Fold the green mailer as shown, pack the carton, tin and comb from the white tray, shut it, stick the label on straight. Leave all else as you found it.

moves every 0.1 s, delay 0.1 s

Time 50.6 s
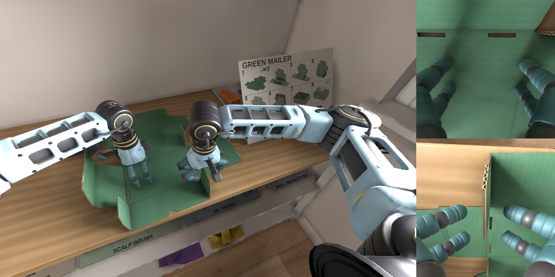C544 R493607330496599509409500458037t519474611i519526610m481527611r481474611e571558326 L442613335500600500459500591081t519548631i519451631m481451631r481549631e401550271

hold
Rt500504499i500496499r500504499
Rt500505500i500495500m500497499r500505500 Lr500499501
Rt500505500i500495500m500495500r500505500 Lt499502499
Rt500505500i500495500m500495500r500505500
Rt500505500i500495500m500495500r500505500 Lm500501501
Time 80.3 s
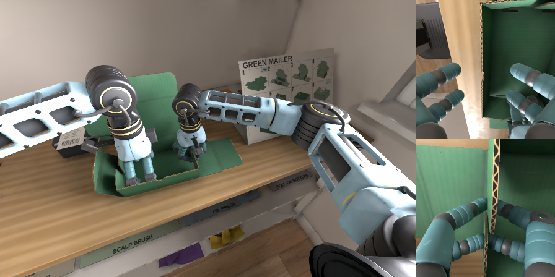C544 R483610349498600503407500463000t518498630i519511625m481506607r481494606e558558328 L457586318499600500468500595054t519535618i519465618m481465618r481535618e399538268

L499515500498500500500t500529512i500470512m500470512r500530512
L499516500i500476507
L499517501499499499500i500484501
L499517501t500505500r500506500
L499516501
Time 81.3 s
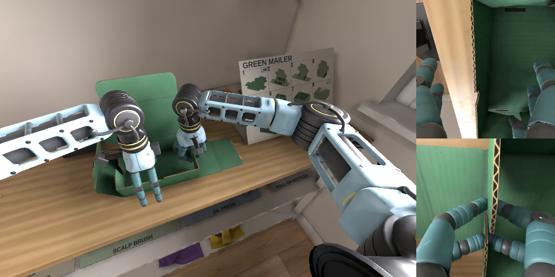C544 R483610349498600503407500463000t518498630i519511625m481506607r481494606e558558327 L456600319500600497468503595112t519566631i519434631m481434631r481566631e399544269

L499516502
L499517502
L499516502
L498516503
L498516503
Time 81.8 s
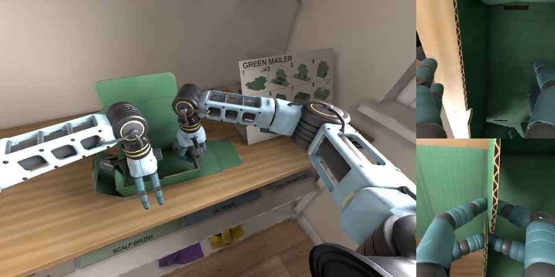C544 R483610349498600503407500463000t518498630i519511625m481506607r481494606e558558328 L456607320500600497468503595112t519566631i519434631m481434631r481566631e400547270

L498517504
L499516504
L498514504
L499512502
L499510501
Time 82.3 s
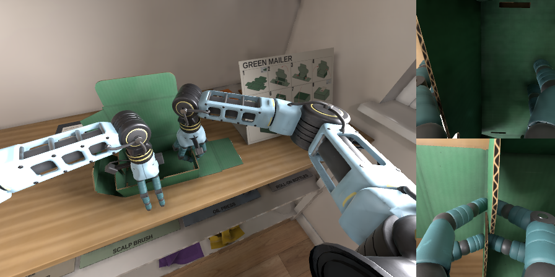C544 R483610349498600503407500463000t518498630i519511625m481506607r481494606e558558327 L455613322500600497468503595112t519566631i519434631m481434631r481566631e401550270

L499509500
hold
Li500501500
hold
Lt500499500
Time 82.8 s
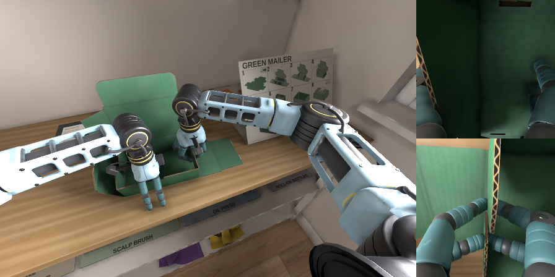C544 R483610350498600503407500463000t518498630i519511625m481506607r481494607e557558328 L455614323500600500468500595112t519566631i519434631m481434631r481566631e400551271

hold
Rt500486501i500508498 Li500500501
Rt500485500i500507498
Rt500487498
Rt500482500i500511500
Rt500487501i500513501
Rt500492502i500510502 Lt500499501i500501500
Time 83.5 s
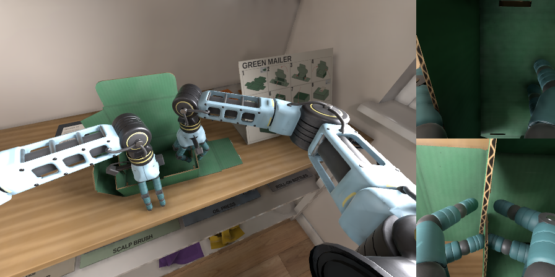C544 R483610350498600503407500463021t518481629i519518623m481506607r481494607e557558328 L455614323500600500468500595112t519566631i519433631m481434631r481566631e400551271

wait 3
Lt499499501
hold
Lm500499500
hold
Lt500498500
Lt500493500m500501500r500494500
L498508502t500488500r500488500
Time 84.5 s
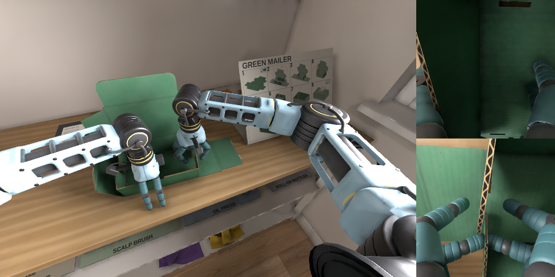C544 R483610350498600503407500463039t518473631i519528625m481506607r481494607e557558328 L455614323499600500468499595112t518566631i519434631m481433631r481566631e400551271

L498508503t500488500r500488500
L498508502t500487501r500486501
L499508501t500485501r500485501
L499508501t500491502i500510503m500511503r500487503
L499508501
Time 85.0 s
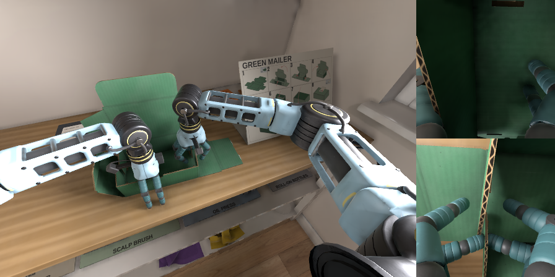C544 R483610350498600503407499463039t518473631i519528625m481506607r481494606e558558328 L454614325499600500468499595108t518558630i519434631m481434631r481559630e401551271

L498508501
L498509502t500495502
L498509503
L498510503
L498510503t500495501i500505501m500504501r500491501
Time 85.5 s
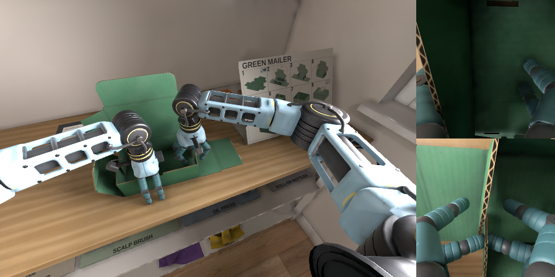C544 R483610350498600503407500463039t518473631i519528625m481506607r481494607e557558328 L454614326499600501468499595096t519553631i519441633m481442633r481554631e401551272

L497510503i500506500m500505500
L497511504
L497511504
Lt500496500i500505500m500505500r500492501
L498512502t500496500i500505500m500506500r500492500
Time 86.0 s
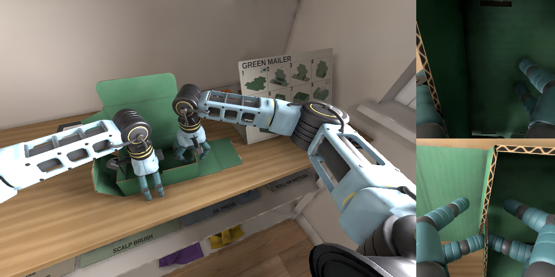C544 R483610350498600503407500463039t518473631i519528625m481506607r481494607e557558329 L453614328499600501468498595085t519548632i519446633m481446633r481548631e402551272

hold
hold
hold
hold
Rt500516500i500493503
Rt500520498i500489500
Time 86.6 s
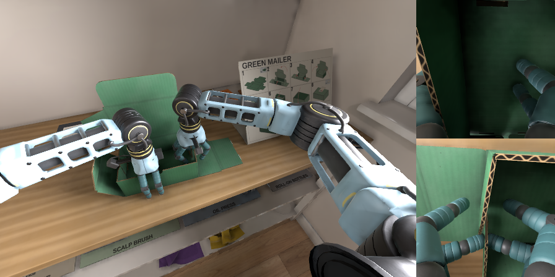C544 R483610350498600503407500463038t518474631i519528625m481506607r481494607e557558329 L453614329499600501468498595080t519545631i519449633m481449633r481546631e402551272

Rt500521496i500484495
Rt500517495i500484494
Rt500521492i500484493
Rt501520491i500487495
Rt501521488i500486493
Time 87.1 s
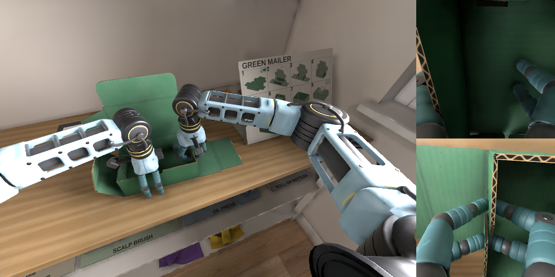C544 R483610350498600503407500463000t518499628i519513623m481506607r481494607e557558329 L453614329499600501468498595080t519545631i519449633m481449633r481545631e402551272

Rt501522485i500484491
hold
hold
hold
hold
L499484498496496499500
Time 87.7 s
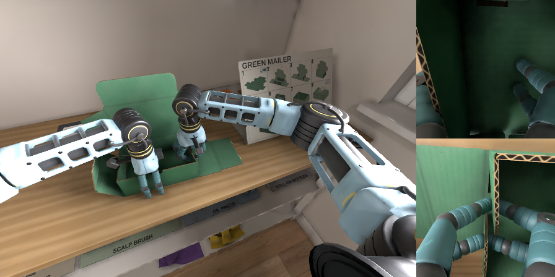C544 R483610350498600504407500463000t519503627i519516623m481506607r481494607e557558329 L453614329499600501468498595080t519545631i519449633m481449633r481545631e402551272

L499457497497491499500
L495431498498487499500t500495500i500506500m500506500r500492501
L490421497500484499500t500494500i500507500m500507500r500492500e495463494
L481434497500475498500t500503499i500497498m500498498r500505499
L483459497500478498500i500498498m500499498r500508499
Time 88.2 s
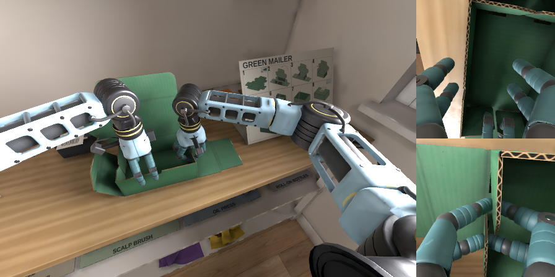C544 R483610349498600503407500463000t519503627i519516623m481506607r481494607e558558327 L451593327500600500453500588069t518540632i519455633m481456633r481537632e401543270

L488481498i500499498
Lt500502500m500501499
Li500502500
Li500501500
R500499499500500500500
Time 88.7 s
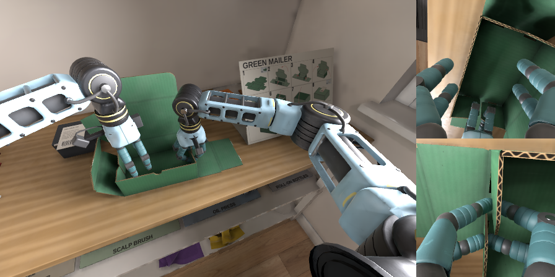C544 R483610349498600503407500463000t519503627i519516623m481506607r481494607e558558327 L447586327501600500439501580076t518546631i519454631m481454631r481545631e399538267

hold
hold
hold
hold
R501502499499500500500 L494495498500493498500
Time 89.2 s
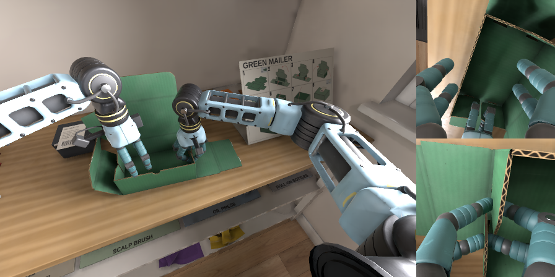C544 R483609349498600503407500463000t520503627i519516623m481506607r481494607e558558327 L447586327501600500440501580076t518546631i519454631m481455631r481545631e399538267

R501504498498499499500 L486490497500484497500
L474483496500471495500
L463480495500462494500
L456480496499456493500
L453483496498453493500
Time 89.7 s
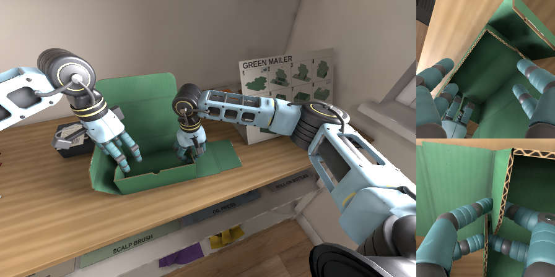C544 R483610349499600502407500462000t519503627i519516623m481506607r481494607e558558328 L438581326507600502417505555076t518546631i519454631m481454631r481545631e394537263

L453489498497453492500
L453495499496453490500
L453500501495453488500
L456503501495456488500
L469503501497469492500
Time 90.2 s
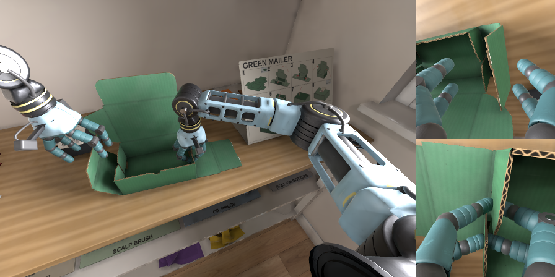C544 R483610349499600502407500462000t519503627i519516623m481506607r481494607e558558328 L419577326519598505403520489076t518546631i519454631m481454631r481545631e385538252

L484502500
hold
hold
hold
L500499499500500500500
L489503499501501497500t500493492i500510488m500512486r500493491
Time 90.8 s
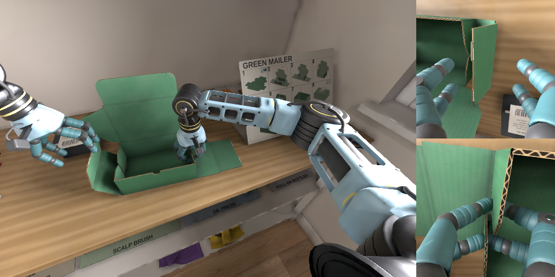C544 R483610349499600502407500462000t519503627i519516623m481506607r481494607e558558328 L413578326523597508408524469076t518546631i519454631m481454631r481545631e382540248

L470511499502503492500t500486485i500513485m500513485
L462526499504504486500t500494491i500506491m500505491r500494491
L468543499506503479500t500496493i500505493m500504493r500495492
L489548501508502473500t500497496i500503495r500494493
L511539505509501470500t500498499i500503499m500503499r500497500
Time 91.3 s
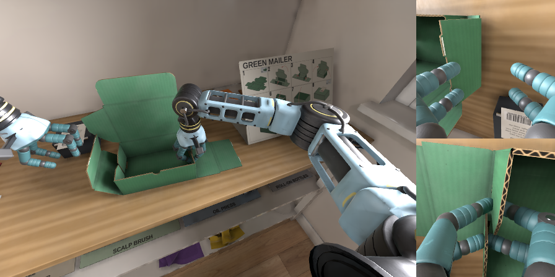C544 R483610349499600502407500462000t519503627i519516623m481506607r481494607e558558328 L403585326537592510412539474055t518536619i519464620m481465619r481538621e380545244

L528527508509500469500t500491497i500514496m500514496r500486497
L537517510509499468500t500497499i500505499m500506499r500495499
L541513510509499469500t500492496i500512495m500512495r500487494
L542513510509499470500t500504500i500494500m500494500r500504498
L540512510505500483500i500492500
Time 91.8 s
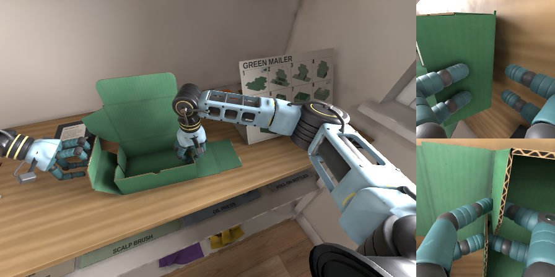C544 R483610349499600502407500462000t519503627i519516623m481506607r481494607e558558328 L413597329573565521437576482037t519528615i519475615m481475615r481526617e380559241

R501505499 L535508509499500504500t500505501i500489502m500491502e505497511
R501506499 L532504508494500522500i500492501
L528503506492500532500i500498500r500502500
R502507499 L525505506491500534500i500500499m500499500
L521508506492499531500i500500499m500499500
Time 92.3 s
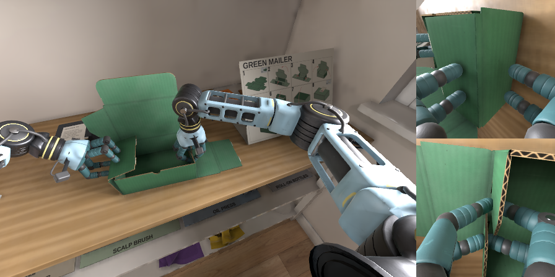C544 R483610350499600503407500462000t519503627i519516623m481506607r481494606e558558328 L428601333570569519434572481048t519532616i519467616m481468616r481531615e382558247

L516510505494499524500
L511510503497500515500i500499500
L506510501499500505500i500499501
L502510500501500498500
L500508500501500495500
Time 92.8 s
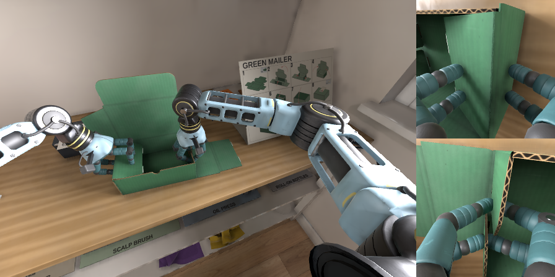C544 R483610350499600503407500462000t519504627i519516623m481506607r481494606e558558328 L433605335545588513415547476047t519532616i519469615m481468615r481532615e386552255

L500505500i500499501
hold
Lm500499501
hold
hold
L501504499499500505500t500496499i500506499m500506498r500495499
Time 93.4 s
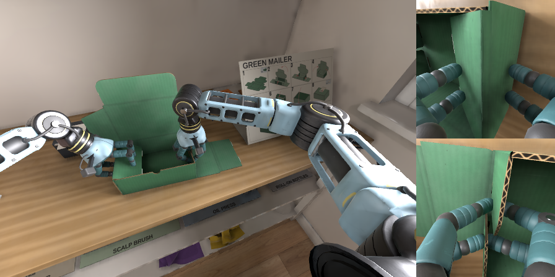C544 R483610350499600503407500462000t519504627i519516623m481506607r481494606e558558328 L433607335549586514417551476049t519532616i519467616m481467616r481532615e385554254

L502507499498500510500i500507498m500507498r500494498
L502509499496500513500m500507498r500494498
L501510500496500514500t500497499
L501509500496500515500m500502499
L500508500496500515500i500501500
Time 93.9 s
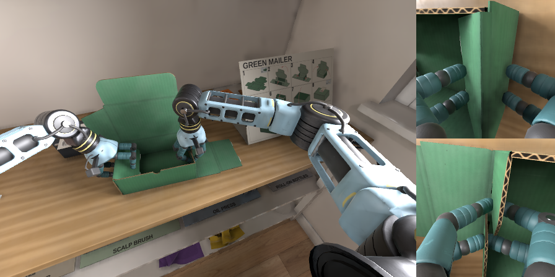C544 R483610350499600503407500462000t519504627i519516623m481506607r481494606e558558328 L433609335538592511412540475040t519528614i519473615m481473614r481527614e387551257

L499506500496500515500t500498498i500503498m500503498r500496498
L498506499496500515500t500497498r500496498
L498505499496500515500t500497498i500504498m500504498r500495498
L497504499496500515500t500497498i500506497m500506497r500494497
L496504499496500515500t500497497i500506496m500506496r500494496
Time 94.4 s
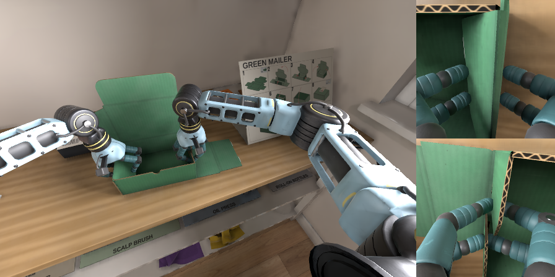C544 R483610350499600503407500462000t519504627i519516623m481506607r481494606e558558328 L432612335518598505406519473034t519525612i519475613m481476612r481524612e391548262

L496504499496500515500t500496496i500507495m500507495r500494495
L495505498t500491495i500511492m500512493r500489493
L494507498499500506500m500511493
L493508498i500510494m500510494r500490494
L495508498t500496498m500509494r500492496
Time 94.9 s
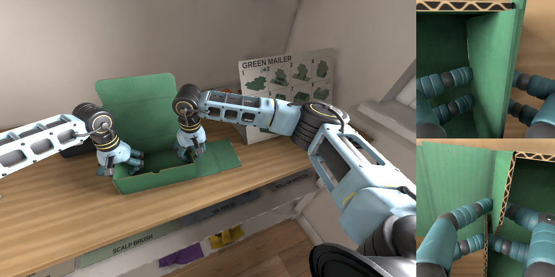C544 R483610349498600503407500462000t519504627i519516623m481506607r481494606e557558328 L430614334501600500404501472020t519517607i519482608m481482608r481517607e395546266

L496511499r500495498
L497515499m500507496r500497500
L498517499i500505498
L498519499i500502501m500503500r500497500
L498520499i500502500m500502500r500496499
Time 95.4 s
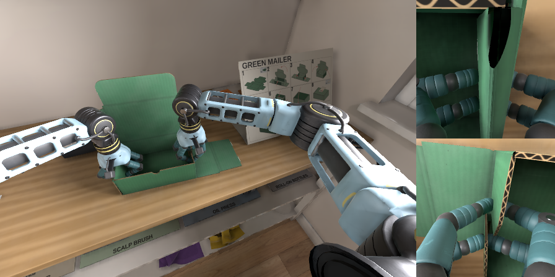C544 R483610350498600503407500462000t519504627i519516623m481506607r481494606e557558328 L428617334499600501404500472011t519515606i519488604m481488604r481514605e395547267

L498520499t500495498i500505499m500505499r500493497
L498520499
Lr500493498
hold
hold
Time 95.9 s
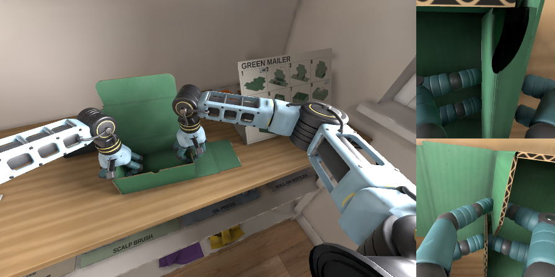C543 R483610350498600503407500462000t519504627i519516623m481506607r481494606e556558329 L428618335498600501404498472007t519513606i519490605m481490605r481513606e395548268

Lr500493497
L499518499
L499510499
L499502499
L499501499
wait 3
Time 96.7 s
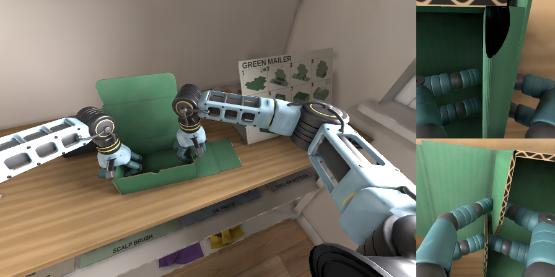C544 R483610350499600503407500462000t519504627i519516623m481506607r481494606e557558328 L428617334498600500404498472006t519513606i519491605m481491605r481512606e396547267

L500499499
L500498499
L500503499m500504498
L500510500m500504497
L500515500t500498499
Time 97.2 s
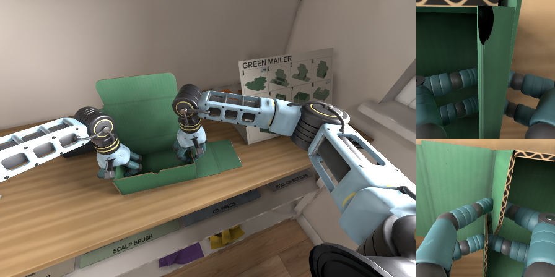C544 R483610349499600503407500462000t519504627i519516623m481506607r481494606e558558328 L428617334499600500404499472005t519512606i519490605m481490606r481511606e395547266

L500519500
L500520499m500503498
L500521499t500498499
hold
hold
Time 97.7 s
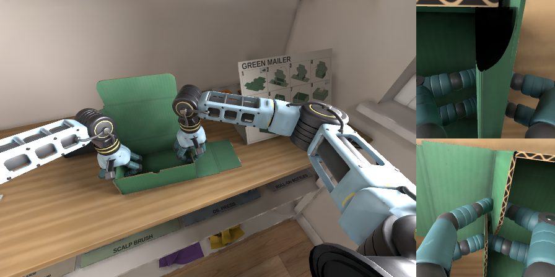C543 R483610350498600503407500462000t519504627i519516623m481506607r481494606e557558329 L428618335500600501404500472005t519512606i519491605m481490605r481511605e395548268

hold
L500519500
L500511500
L500503500
L500501500
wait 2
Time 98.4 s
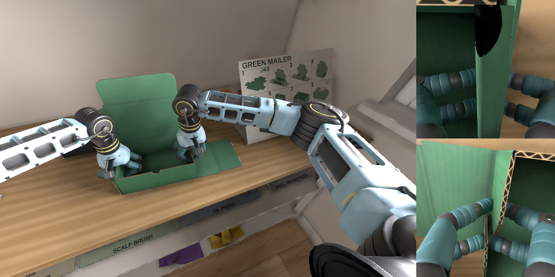C544 R483610350499600503407500462000t519504627i519516623m481506607r481494606e557558329 L428617334500600500404500472005t519512606i519490605m481490605r481511606e395548267

hold
L500499500
L500498500
L500503500
L500510500m500504497
L500516500
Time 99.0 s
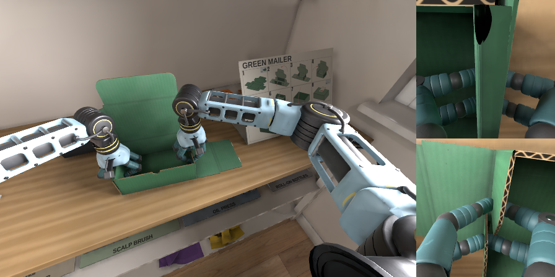C544 R483610349499600503407500462000t519504627i519516623m481506607r481494606e558558328 L428617334500600500404500472006t519512606i519490606m481490606r481511606e395547266

L500520500
L500522500
L500522500499501500500m500503498
hold
hold
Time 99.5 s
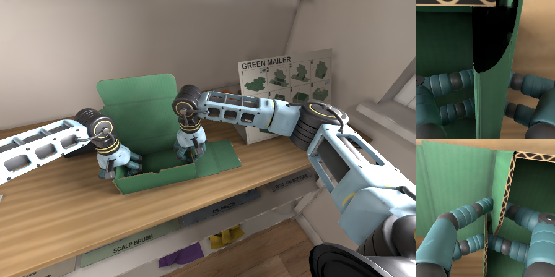C543 R483610351498600503407500463000t519504627i519516623m481506607r481494606e557559329 L428618335500600501404501472005t519512606i519491605m481490605r481511605e395549268

hold
R499502503500500500500 L499502502500500500500
hold
L499503503500500500500
hold
R500502500 L500503501m500504498
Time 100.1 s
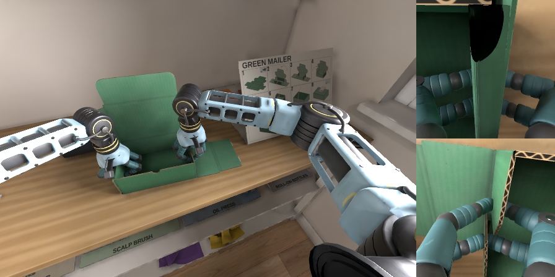C544 R483609350498600503407500463000t519504627i519516623m481506607r481494606e558558328 L428617335501600501404501472005t519512606i519490605m481490605r481511606e395548266

L500502500
L500499500499500500500
R500502499498500499500 L499497500
R500501499497500499500
R500501499496500499500
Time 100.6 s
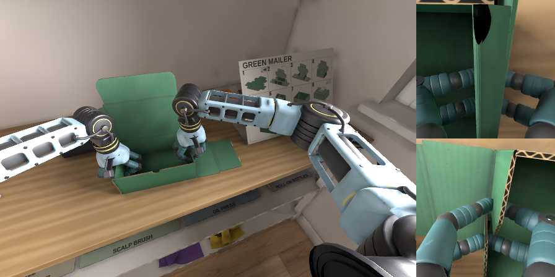C544 R483610350499600503407500463000t519504627i519516623m481506607r481494606e558558328 L428617334500600500404501472006t519512606i519490605m481490606r481511606e395548266

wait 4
Lm500504497
hold
L499500499
hold
hold
hold
L500501499
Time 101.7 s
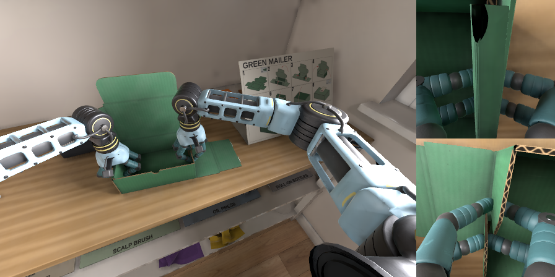C544 R483609349499600501407499463000t519504627i519516623m481506607r481494606e557558328 L428616334500600500404500472006t519512606i519490606m481490606r481511606e395547266

L500503499
L500507499
L500510499
L500513499
L500516499
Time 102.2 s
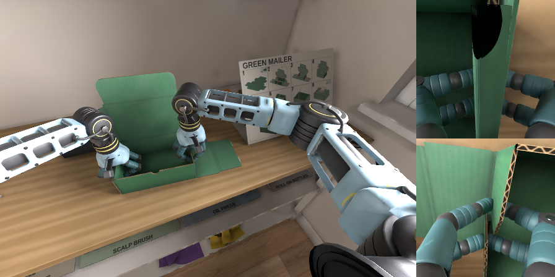C544 R483610350499600501407499463000t519504627i519516623m481506607r481494606e557558328 L428617334501600501404501472005t519512606i519490605m481490605r481511606e395548266

L500517499
L500518498
L500518498
hold
hold
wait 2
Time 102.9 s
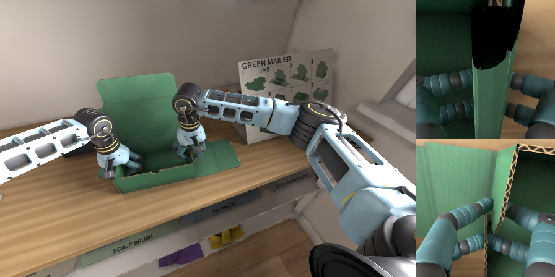C544 R483610351499600500407499463000t519504627i519516623m481506607r481494606e556558329 L427618335501600501404501472005t519512606i519490605m481490605r481511605e395549267

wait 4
Rt500499497i500504500m500494497r500505498 L499507499499501501500i500501499m500502499r500498499
Rt499479502i500493495m500487489r500513490 L499498499t500501500i500501500m500501500r500501500
Rt499485500i500480487m500481482r500518483 L499491499499501500500t500502500i500498500m500498500r500502500
Rt499490499m500481481 L500486500t500504500i500496500m500496500r500504500
R500498499t500470501i500523500m500513503r500486504 L502482500t500510502i500489501m500489501r500510502
R500494498t500480487i500523494m500526503r500474504 L505482500t500520512i500473513m500473513r500523514
